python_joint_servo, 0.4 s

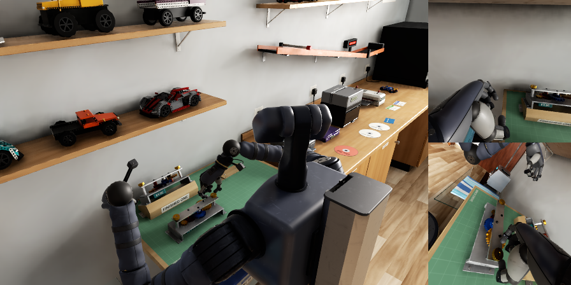R joints 60 45 -60 110 84 -68 -19, 483 -101 79, 1 0 -100, 25 97 0, 19, tips 5 23 107, 17 70 108, 6 44 74, -10 40 66, -21 39 60. L joints 33 22 1 121 33 -100 56, 560 225 192, 25 -55 -80, -91 -42 0, 22, tips 16 -21 106, 17 -72 108, 6 -43 74, -10 -41 66, -21 -39 59. Torso joints 600. Base. Camera -297 554 848, 67 -59 -45, -67 -75 -3
right.servo_j([1.053, 0.791, -1.055, 1.918, 1.465, -1.188, -0.338])
right.gripper.move(0.019)
right.move_thumb(0.005, 0.023, 0.107)
right.move_index(0.017, 0.070, 0.108)
right.move_middle(0.006, 0.044, 0.074)
right.move_ring(-0.010, 0.040, 0.066)
right.move_little(-0.021, 0.039, 0.060)
left.servo_j([0.576, 0.392, 0.017, 2.117, 0.577, -1.754, 0.978])
left.gripper.move(0.022)
left.move_thumb(0.016, -0.021, 0.106)
left.move_index(0.017, -0.072, 0.108)
left.move_middle(0.006, -0.043, 0.074)
left.move_ring(-0.010, -0.041, 0.066)
left.move_little(-0.021, -0.039, 0.059)
torso.move(0.600)
base.move(0.000, 0.000, 0.000)

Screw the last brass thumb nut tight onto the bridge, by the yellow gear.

right.servo_j([1.036, 0.831, -1.039, 1.930, 1.501, -1.190, -0.366])
right.gripper.move(0.018)
right.move_thumb(0.020, 0.025, 0.105)
right.move_index(0.017, 0.070, 0.107)
right.move_middle(0.006, 0.044, 0.073)
right.move_little(-0.021, 0.039, 0.059)
left.servo_j([0.577, 0.391, 0.014, 2.108, 0.575, -1.748, 0.975])
left.move_index(0.016, -0.073, 0.108)
left.move_middle(0.006, -0.044, 0.074)
left.move_ring(-0.010, -0.041, 0.065)
left.move_little(-0.021, -0.039, 0.060)
base.move(-0.001, 0.000, 0.000)
